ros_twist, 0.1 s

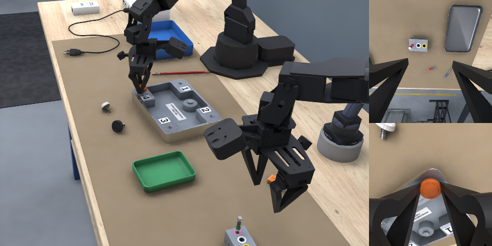R 401 -326 898, -1 0 -100, -41 -91 0, 29. L 354 245 1030, 4 3 -100, -1 100 3, 66. Camera 686 709 1552, -30 -76 -58, -94 33 5

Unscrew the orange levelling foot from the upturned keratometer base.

right_twist: {linear: {x: 0.000, y: 0.000, z: 0.000}, angular: {x: 0.02, y: 0.00, z: 1.80}}
right_gripper: {position: 0.018}
left_twist: {linear: {x: 0.000, y: 0.000, z: 0.000}, angular: {x: 0.00, y: 0.00, z: 0.00}}
left_gripper: {position: 0.066}
